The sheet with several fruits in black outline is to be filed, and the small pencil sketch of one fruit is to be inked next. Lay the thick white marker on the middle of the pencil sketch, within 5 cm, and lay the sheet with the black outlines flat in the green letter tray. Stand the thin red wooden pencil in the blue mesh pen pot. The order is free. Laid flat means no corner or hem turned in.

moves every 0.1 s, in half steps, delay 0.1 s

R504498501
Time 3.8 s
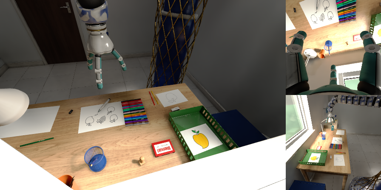C542 R467570358500600500587500450142t500418647i571541647m429541647e473486424

hold
R503498503
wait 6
R501502503t500501500i499500500m501500500
R497522514t500512500i490494500m510494500
R490546526500498500500
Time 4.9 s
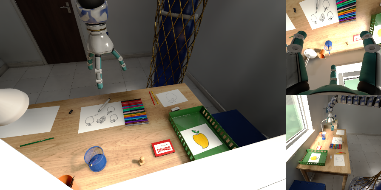C542 R467570358500600500587500450142t500418647i571541647m429541647e473486424

R480568539500496500500t500510499i491495499m509495499
R475582546500494500500t500507499i491495499m509495499
R472588549500494500500t500506500i490494500m510494500
R475592552500494500500t500505500i490494500m510494500
R474590550t500506500i489494500m511494500
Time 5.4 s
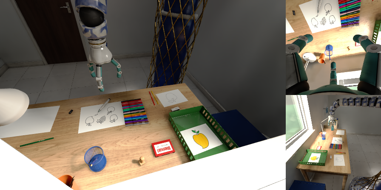C542 R462585366500600501588500453111t500435646i554531646m446531646e467493429

R474588550498496499500t500507500i490494500m510494500
R474590550500494500500t500508500i490494499m510494499
R473590552499494502500t500509500i490494495m510494495
R474590550499494502500t500509500i490494491m510494491
R473590552t500509500i488493488m512493488
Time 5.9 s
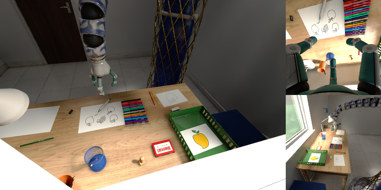C542 R456605377500600500590500457079t500446646i538522645m462522645e461502435

R475588548498496499500t500512495i490495491m510495491
R474588550500494500500t500512491i497498495m503498495
R474590550t500512488i498499498m502499498
R476592551499494502500t500511492i499499499m501499499
R474592550499494502500t500508500i492496497m508496497
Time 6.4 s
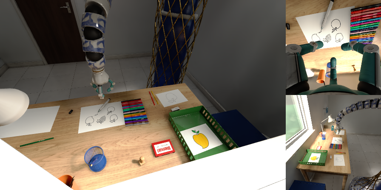C542 R449626388501600501592500460048t500465638i526515633m474515633e456513440

R476590551t500495505i499499500m501499500
R473586552500496500500t500497501
R471584551t500501495
R478574545t500505495
R483558536499500502500t500505496i493496497m507496497
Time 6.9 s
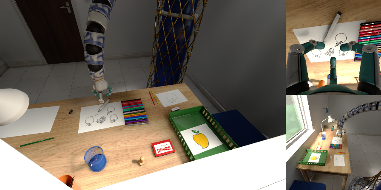C542 R443646399501600500593500463042t500468636i524514632m476514632e451528445

R489530522t500510495i486492492m514492492
Rt500500499i502501501m498501501
Rt500497501
hold
hold
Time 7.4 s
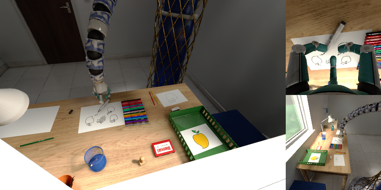C542 R440654404500600500593500463034t500473632i521512631m479512631e449533447

hold
hold
R504498501
R504496501
hold
hold
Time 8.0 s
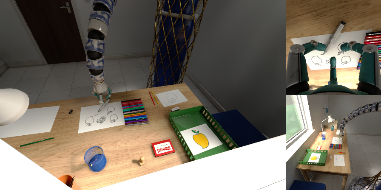C542 R440654404500600500593500463041t500471632i525514633m475514633e449533447

hold
R504500500
R504508500e502514501
R502520501e500526500
R502528501e498534499
R502524501e499530502
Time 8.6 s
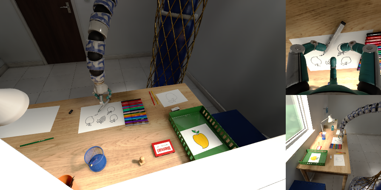C542 R440656404500600500593500463041t500471632i525514633m475514633e449535447

Re499520502
hold
hold
hold
R501520496
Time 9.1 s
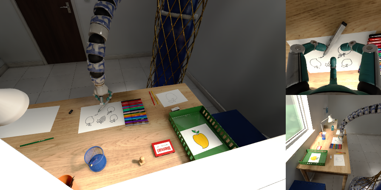C542 R440659404500600500593500463041t500471632i525514633m475514633e449538447

R503540493
R503550493500502500500
R501544498
R501536498
R501532503
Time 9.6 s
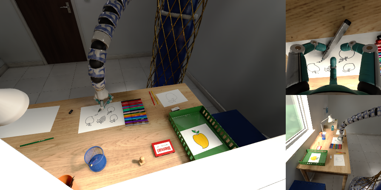C542 R440667402501600501593500463041t500471632i525514633m475514633e452550450

R500520500
hold
hold
hold
hold
R502496501t500506500i496498500m504498500
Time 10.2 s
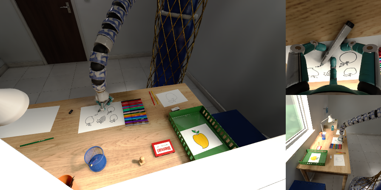C542 R440670402500600500593500463041t500471632i525514632m475514632e455557452

R502494501
Ri496498500
Rt500503500i496498500m504498500
Ri496498500m504498500
Rt500503500i496498500m504498500
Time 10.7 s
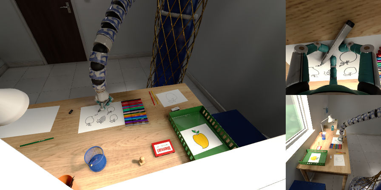C542 R440670402500600500593500463029t500478632i520511632m480511632e454556451

R502498501t500503500i496498500m504498500
Rt500503500i496498500m504498500
Rt500499500i496498500m504498500
Rt500500499i500499500m500499500
Rt500502498i498498498m502498498
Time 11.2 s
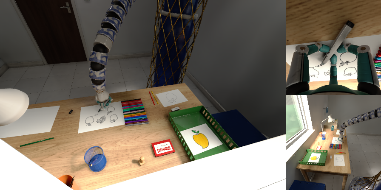C542 R440670402500600500593500463021t500479633i515509633m485509633e454556451

Rt500505497i496497496m504497496
Rt500506497i495496496m505496496
Rt500505498
Rt500506498m503496498
R504494501
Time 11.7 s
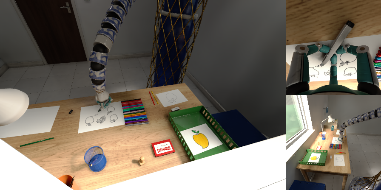C542 R440670402500600500593500463016t500481632i512508631m488508630e454556451

R508478501500498500500m502496499
R514458503
R529448507500496500500i498495498
R546444508500494500500
R575458517500492500500
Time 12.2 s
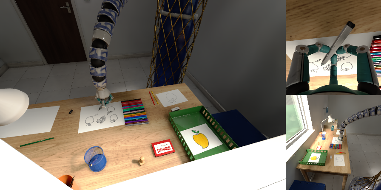C542 R443664403500600500593500464016t500481632i512508631m488508631e452546449

R601474523500492500500
R621490531500490500500
R630496530501490498500
R632498531501490498500i499495498m501495498e584482495
R631498528501492498500e584490501
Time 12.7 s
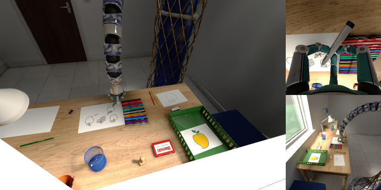C542 R467660408500600499596500471016t500481632i512508631m488508631e464533444

R631496528500490500500e592490502
R635498530502490501500
R635500530502490501500
R633500527501492498500
R633498529501492498500t500505497i500494499
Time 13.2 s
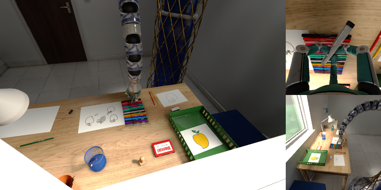C542 R496659415499600500598501478016t500481632i512508631m488508631e486530444

R633498529501490498500
R630498530500490500500
R633500529500490500500e611496503
R632500531500492500500e621492499
R632500531500492500500e623494499
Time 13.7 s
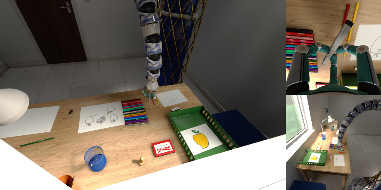C542 R525659421500600500599500485016t500481632i513507631m488508631e508529446

R633498529500490500500m500495498e616496505
R633498527501490498500e609500507
R633500529501490498500e606504510
R630506530500490500500e602510515
R609520530
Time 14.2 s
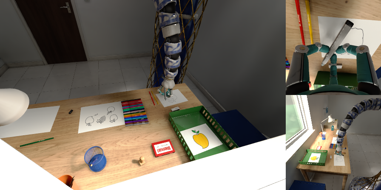C542 R554660427500600500600500492016t500481632i512507631m488508631e535528447

R573542527500496500500e554542504
R539552522e529548498
R516548515e505548498
R505534509e498532499
R500516504e496518500
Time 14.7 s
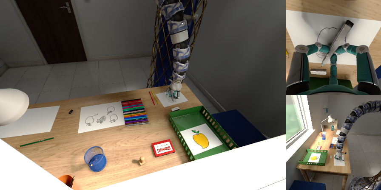C542 R567669432500600500600500494016t500481632i512507631m488508631e547536448

R499504502
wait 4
R499500502
hold
R499500502
Rt500507496m500495499
hold
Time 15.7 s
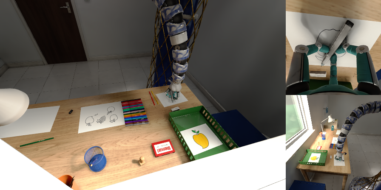C542 R566670432500600500600500495016t500481632i512507631m488508631e546538448

hold
Rt500503498i500498499m500498499
Rt500499500i499500500m500500499e490506503
Rt500498500i502501500m498501500
Rt500496500i504502500m496502500
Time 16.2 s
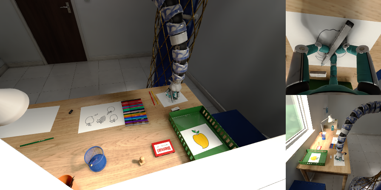C542 R566670432500600500600500495017t500480632i512508631m488508631e546538448

Rt500494501i509504501m492504501
Rt500495500i508504501m492504501
Rt500499500
hold
hold
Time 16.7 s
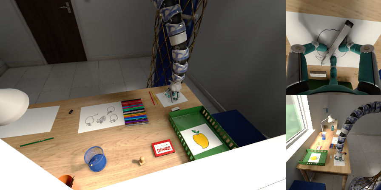C542 R566670432500600500600500495034t500474633i521512632m479512632e545538449

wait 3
R499498502
hold
R501486498
R504464495
R494450489500498500500
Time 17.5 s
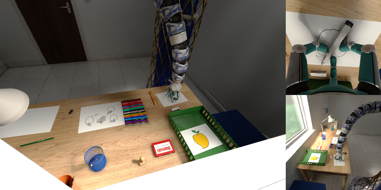C542 R566669432500600500600500494035t500475633i522513633m478513632e545538449

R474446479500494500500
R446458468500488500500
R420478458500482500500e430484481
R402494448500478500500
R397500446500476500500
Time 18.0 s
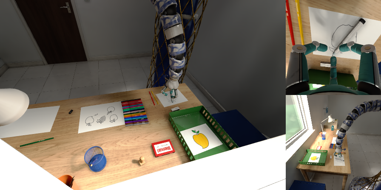C542 R556660426500600500600500503035t500475633i522513633m478513632e537530448

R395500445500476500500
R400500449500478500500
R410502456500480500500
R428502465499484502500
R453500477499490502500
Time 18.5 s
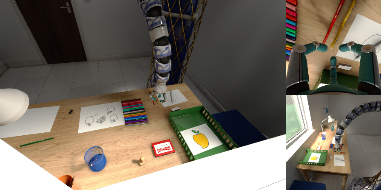C542 R534661414501600500598499520035t500475633i522513633m478513632e517532443

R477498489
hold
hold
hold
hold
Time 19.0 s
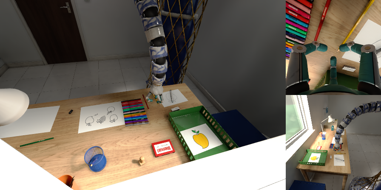C542 R530661412500600500597500523035t500475633i522513633m478513632e512533442

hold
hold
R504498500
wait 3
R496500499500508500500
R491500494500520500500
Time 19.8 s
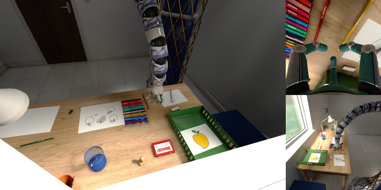C542 R530661412500600500597500522035t500475633i522513633m478513632e512533442

R487500490500532500500
R484500487500540500500
R482500486500544500500
R480500486500546500500
R480500486500546500500e478508496
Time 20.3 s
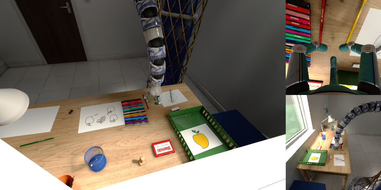C542 R526661409500600500600500496035t500475633i522513633m478513632e511533439

R482500486500546500500e476514501
R480500486499546502500e479508498
R481500484497546501500
R483500484500546500500
R482500486500546500500
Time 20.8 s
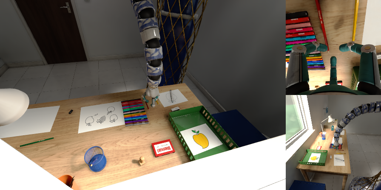C542 R522661405500600500592500461035t500475633i522513633m478513632e507534438

R482500486500544500500
R483500489499542502500
R485500490499536502500
R490498492500526500500
R493498495500516500500
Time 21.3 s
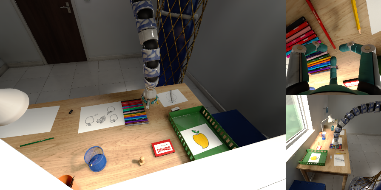C542 R518662403500600500575500434035t500475633i522513633m478513632e505534436

hold
hold
hold
R502510501t500505500i496497500m504498500
R502522501
R502530501t500504500m504498500
